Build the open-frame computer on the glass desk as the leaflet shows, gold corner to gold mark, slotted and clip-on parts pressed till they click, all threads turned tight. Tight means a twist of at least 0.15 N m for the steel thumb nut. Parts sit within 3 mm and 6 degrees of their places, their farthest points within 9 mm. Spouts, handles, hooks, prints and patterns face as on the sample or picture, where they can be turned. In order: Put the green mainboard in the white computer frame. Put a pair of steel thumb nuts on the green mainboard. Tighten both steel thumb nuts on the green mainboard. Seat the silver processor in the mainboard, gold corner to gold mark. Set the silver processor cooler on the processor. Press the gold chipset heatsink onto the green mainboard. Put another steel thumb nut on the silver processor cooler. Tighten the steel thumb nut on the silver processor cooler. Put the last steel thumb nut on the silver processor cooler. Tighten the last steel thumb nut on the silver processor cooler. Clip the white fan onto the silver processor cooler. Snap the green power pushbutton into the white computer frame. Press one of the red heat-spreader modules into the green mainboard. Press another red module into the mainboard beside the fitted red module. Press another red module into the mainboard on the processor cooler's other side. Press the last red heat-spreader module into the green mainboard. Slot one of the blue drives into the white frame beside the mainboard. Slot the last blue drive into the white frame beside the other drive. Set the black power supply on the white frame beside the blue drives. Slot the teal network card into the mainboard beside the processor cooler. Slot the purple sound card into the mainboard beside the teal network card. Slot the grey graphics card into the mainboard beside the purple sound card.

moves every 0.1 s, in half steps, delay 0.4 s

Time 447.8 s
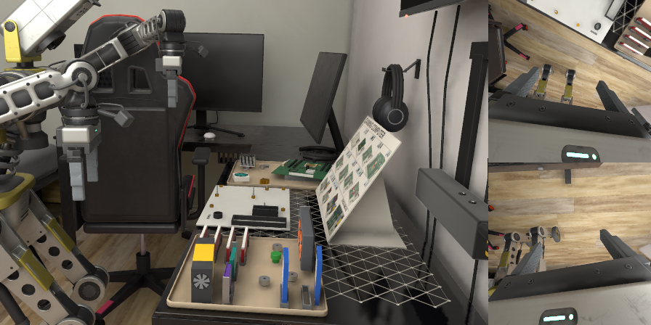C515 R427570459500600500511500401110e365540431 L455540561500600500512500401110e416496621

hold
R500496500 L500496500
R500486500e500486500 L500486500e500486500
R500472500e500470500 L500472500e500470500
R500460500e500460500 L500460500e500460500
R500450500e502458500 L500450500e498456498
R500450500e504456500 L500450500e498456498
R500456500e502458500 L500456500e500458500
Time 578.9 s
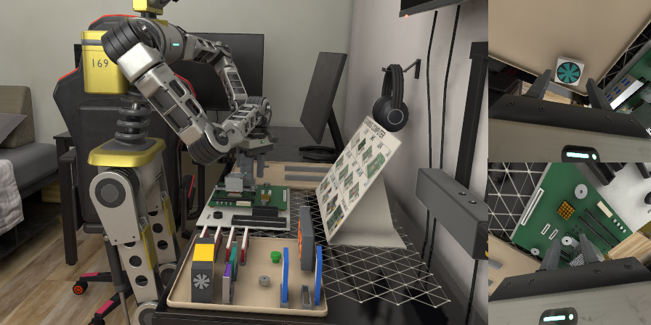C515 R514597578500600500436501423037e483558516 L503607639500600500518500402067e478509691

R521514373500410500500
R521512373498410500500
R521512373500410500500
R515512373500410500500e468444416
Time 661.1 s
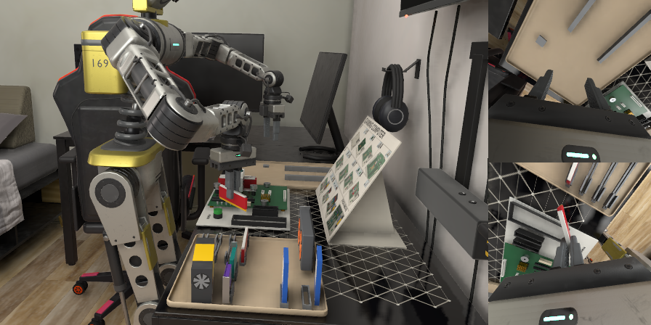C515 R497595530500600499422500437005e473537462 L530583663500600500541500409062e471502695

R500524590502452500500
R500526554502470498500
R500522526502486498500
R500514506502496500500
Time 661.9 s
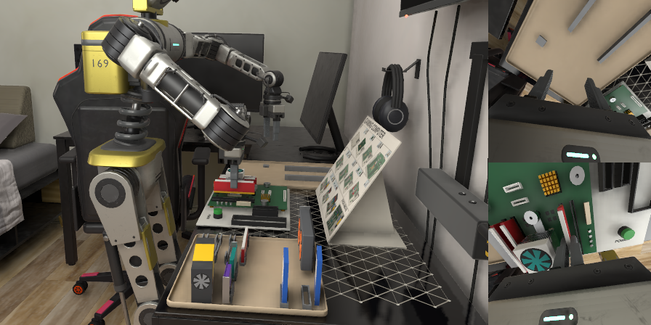C515 R498603572501600500491500400005e493545500 L530583663500600500541500409062e471502695

R498508500
R500512500
R500510502
R500510502
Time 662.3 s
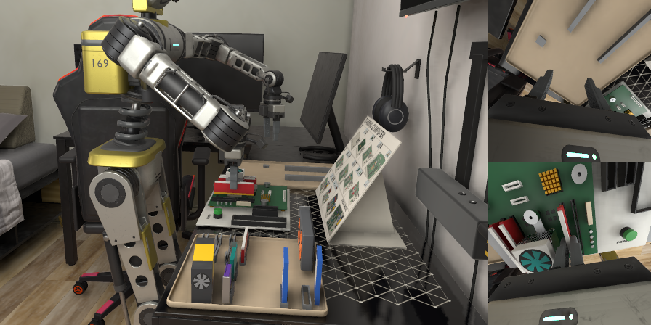C515 R498603572500600500491500400005e493545499 L530583663500600500541500409062e471502695

R500510500
R500508500
R500506500
hold
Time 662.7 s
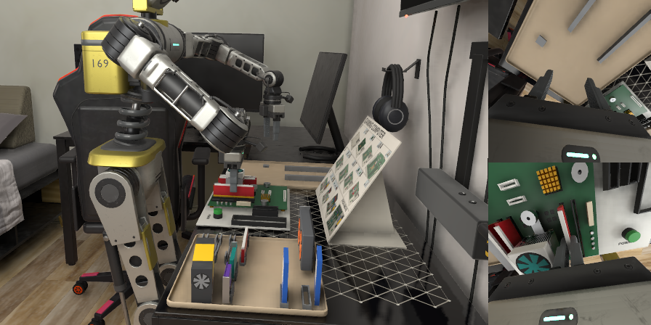C515 R497606572500600500491500400005e492546500 L530583663500600500541500409062e471502695

hold
R500506500
R500510500
R500518500
R500526500
R498532500
R500534500500500500500
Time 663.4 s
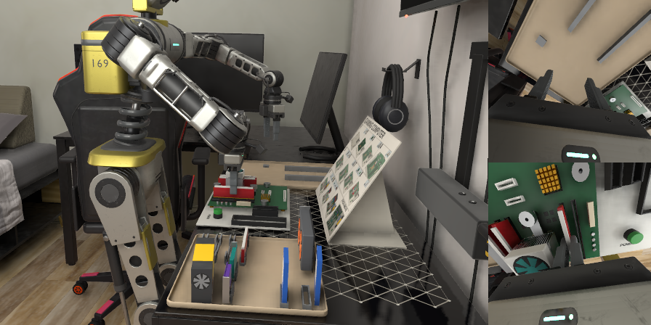C515 R497607572500600500491500400005e492547500 L530583662500600500541500409062e471502695

hold
hold
R500526500
R500516500
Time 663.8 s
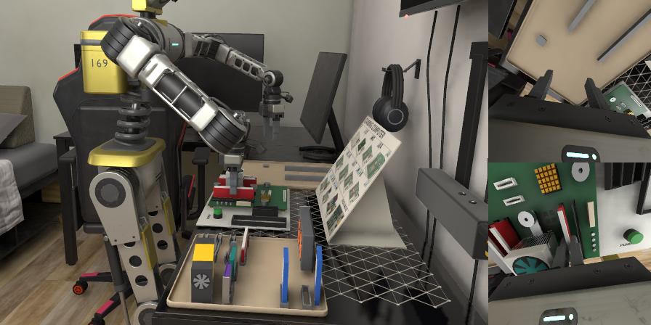C515 R497607572500600500491500400005e492547500 L529583662500600500541500409062e471501695

R500506500
R500498500
R500496500
hold
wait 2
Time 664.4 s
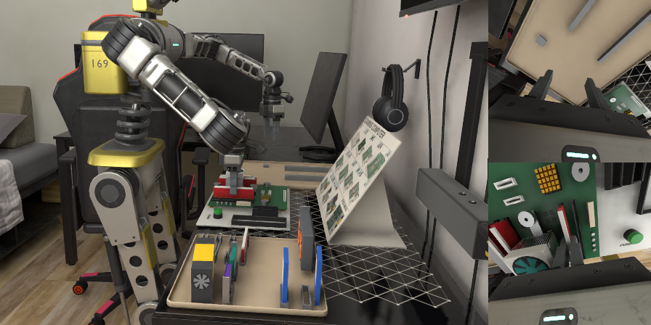C515 R497607572500600500491500400005e492547500 L529583663500600500541500409062e471502695

R500498500
R500500500500500500510
R500500500500500500507
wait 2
R500498500
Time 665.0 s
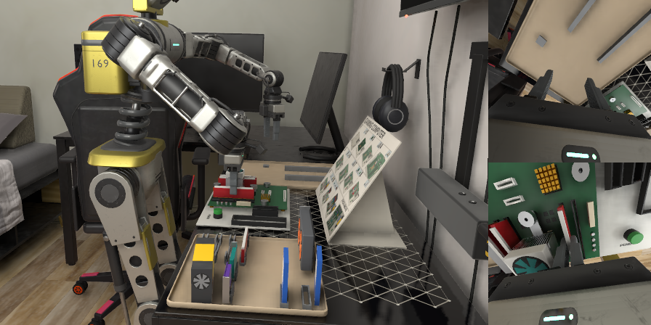C515 R497607572500600500491500400005e492547500 L530583663500600500541500409062e471502695

R500486500
R500470500
R500444496500502500500e518476495
R501426490500506500500
R504436466500520500500
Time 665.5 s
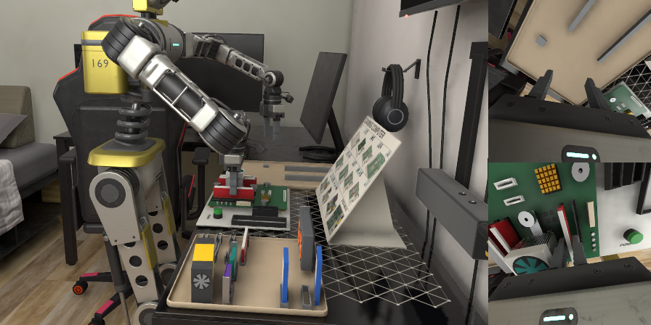C515 R497607572500600500491500400012e492547500 L530583663500600500541500409062e471502695

R504460436498534502508
R509488402498552502500
R510510380500564500500
R511520370500570500500
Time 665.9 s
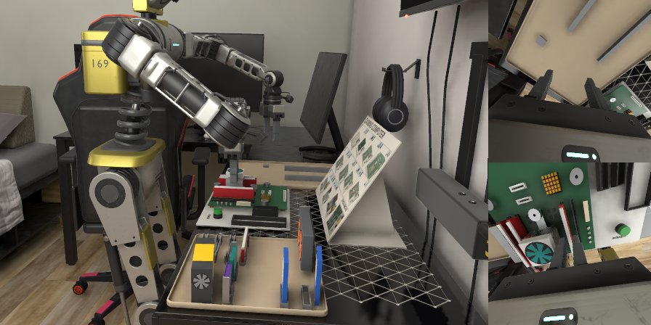C515 R497596571501600500489500401012e495543499 L530583663500600500541500409062e471502695

R513522371500570500500e423478392
R513522371500570500500e421468402
R513520371500570500500e420462414
R511520370500570500500e421456426
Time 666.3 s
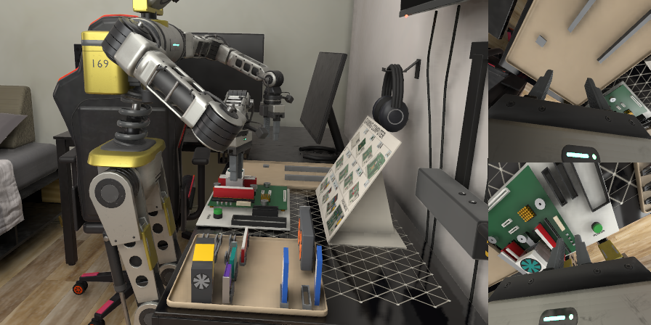C515 R499592552500600500455500411020e488542481 L530583663500600500541500409062e471502695

R513520373498570500500
R511518376498568500500
R510516384500562500500
R508512412500548500500
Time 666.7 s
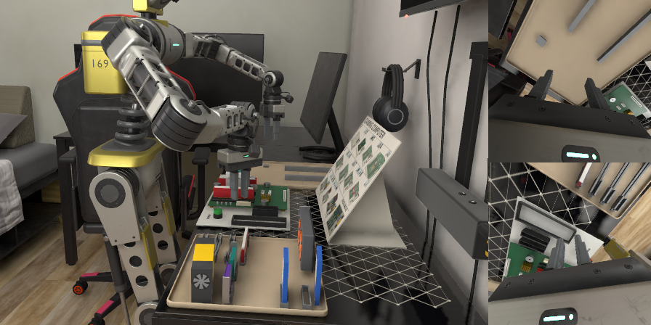C515 R502596524500600500416500446020e470535459 L530583663500600500541500409062e471502695

R506508444500530500500
R504504474500514500500
hold
R500502500
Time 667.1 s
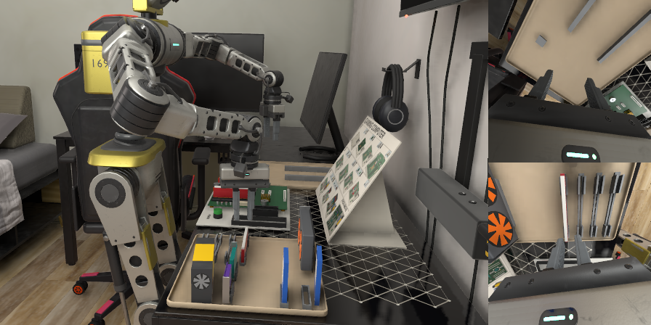C515 R505600498500600500400500493020e456526448 L530583663500600500541500409062e471502695

hold
hold
R500500500
R500502500
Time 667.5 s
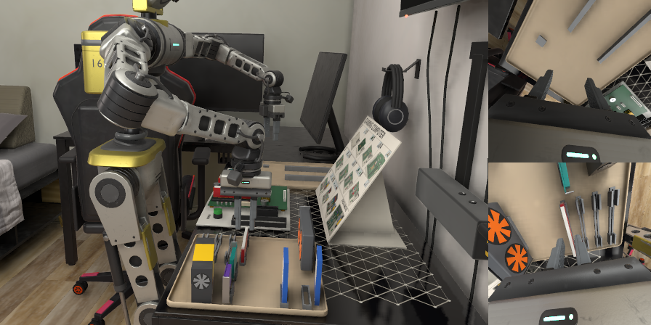C515 R506601490500600501400500508020e452524446 L530583663500600500541500409062e471502695

R500508500
R500520500
R500532500
R500538500
R500534500
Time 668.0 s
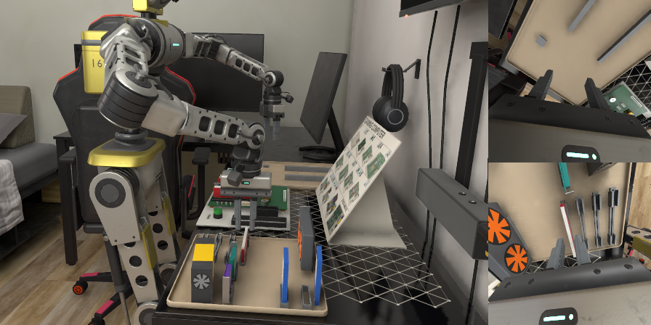C515 R506602490500600500400500507020e453524446 L530583663500600500541500409062e471502695

R500524500
R500516500
R500508500
hold
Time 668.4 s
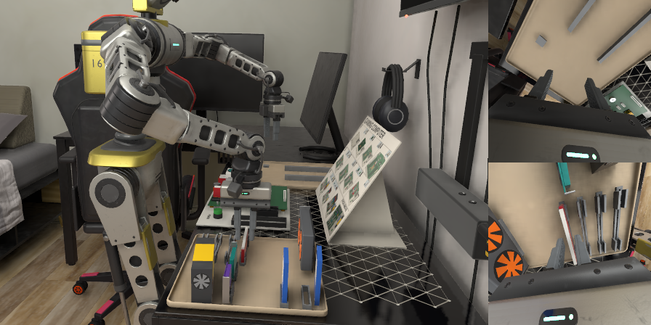C515 R506608490500600500400500507020e453526448 L530583662500600500541500409062e471502695

hold
R500500500500500500480
hold
hold
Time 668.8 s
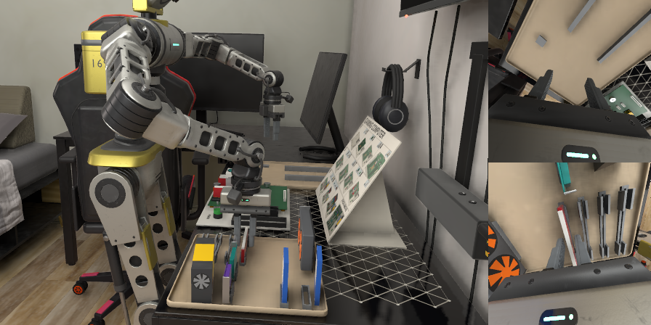C515 R506611490500600500400500507020e454528448 L530583662500600500541500409062e471502695

hold
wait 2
R500494500
R500486500
R500468500
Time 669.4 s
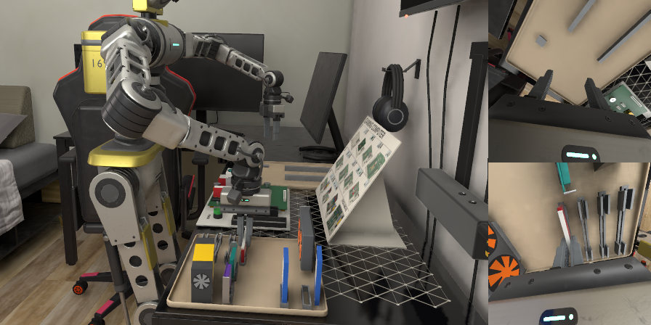C515 R506611490500600500400500507005e454528448 L530583663500600500541500409062e471502695

R500452502
R499436508500496500500
R499432518500490500500
R495446548500472502500
R490470580500454502500e539518517
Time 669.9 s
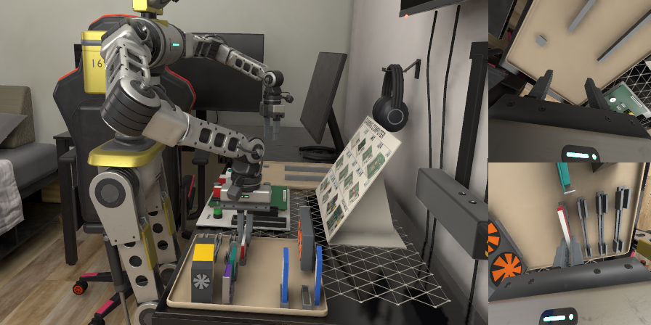C515 R506608490500600500400500507005e453527448 L530583662500600500541500409062e471502695

R488492607500438500500e560538534
R487504621500430500500e571550549
R487508629500426500500
R487508629500426500500
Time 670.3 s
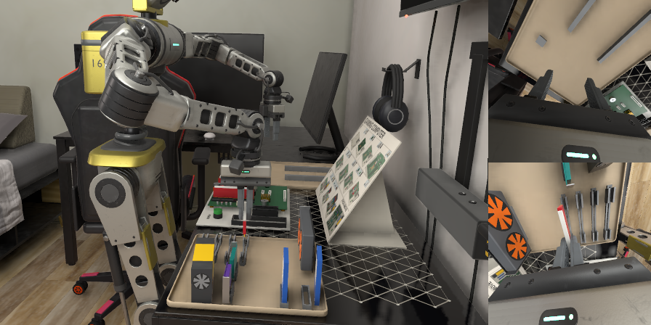C515 R505595495500600500400500497005e454524447 L529583662500600500541500409062e471502695

R487508627500426500500
R487508627502426500500
R485510627502426500500e573526601
R487510625502428500500
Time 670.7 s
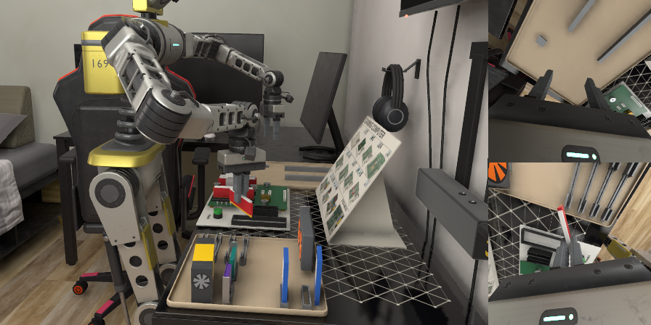C515 R502595520500600500414500449005e468533457 L530583662500600500541500409062e471502695

R488516607500436500500
R490524586500450500500
R494526552502470498500
R496522522502488500500
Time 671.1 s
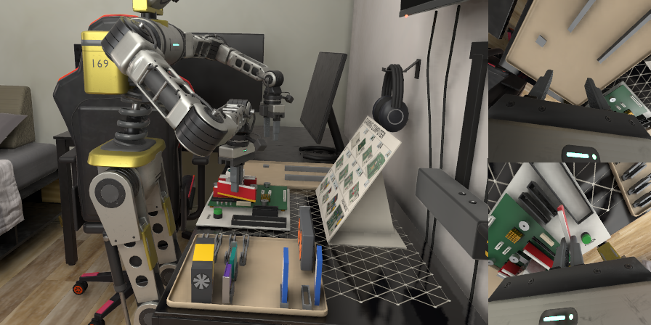C515 R499597547500600500454500411005e484542477 L530583662500600500541500409062e471502695

R500514504
R500504500
hold
hold
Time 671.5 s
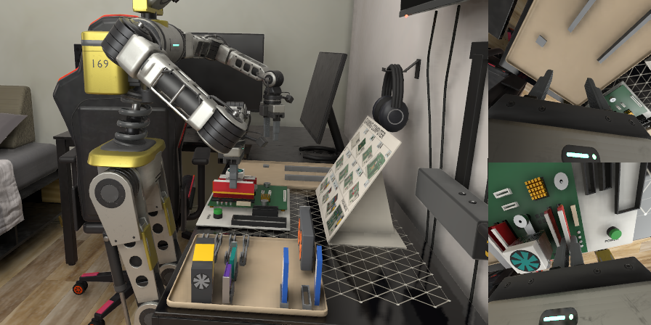C515 R497601566500600499490499401005e492545494 L530583663500600500541500409062e471502695

R500504500
R500510502500498500500
R500512502
R500512500
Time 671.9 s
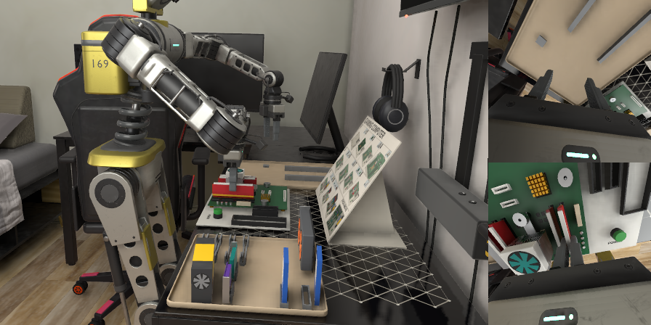C515 R497603567500600500491500400005e491546495 L530583663500600500541500409062e471502695

R500512500
R500510500
R500508500
R500506500
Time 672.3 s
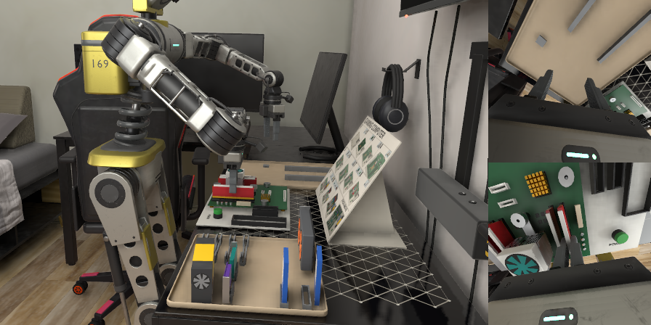C515 R497605567500600500492500400005e491546495 L530583663500600500541500409062e471502695

hold
hold
R500506500
R500510500
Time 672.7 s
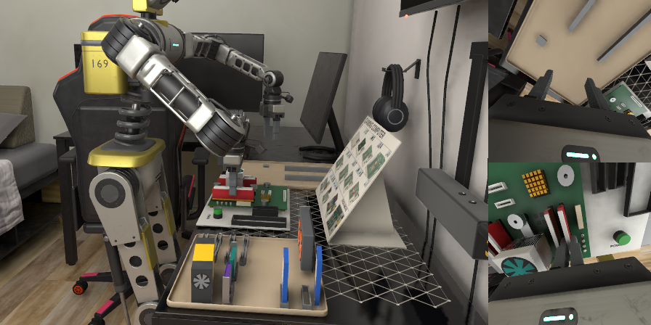C515 R497607567500600500492500400005e490547495 L529583662500600500541500409062e471502695

R500518500
R500526500
R500532500
R500534500
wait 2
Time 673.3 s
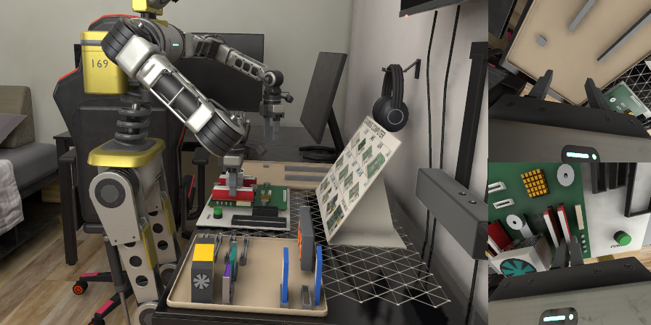C515 R497607567500600500491500400005e490547495 L529583662500600500541500409062e471502695

R500526500
R500516500
R500506500e502496500
R500498500
R500496500
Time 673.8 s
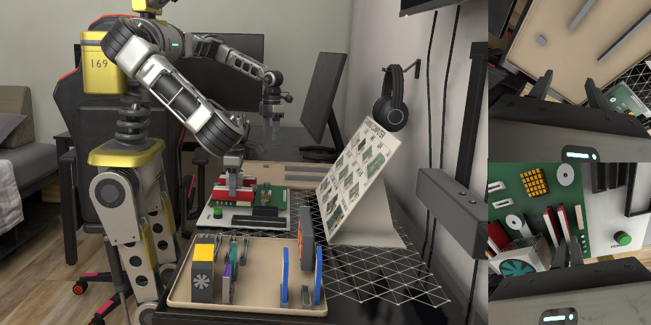C515 R497607567500600500491500400005e490547495 L529583662500600500541500409062e471502695

hold
hold
R500498500
R500500500500500500510
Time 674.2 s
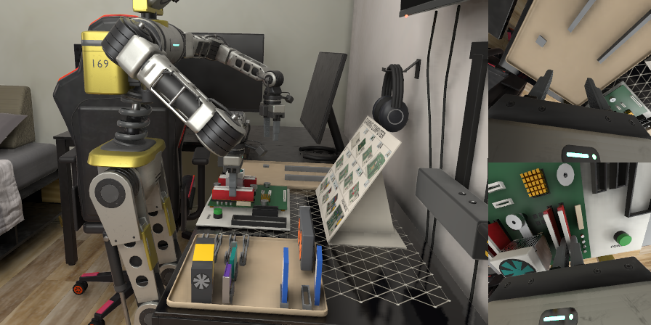C515 R497607567500600500491500400005e490547495 L530583663500600500541500409062e471502695

R500500500500500500507
R500498500
R500488502
R502470500
R502446498
R503428492500498500500
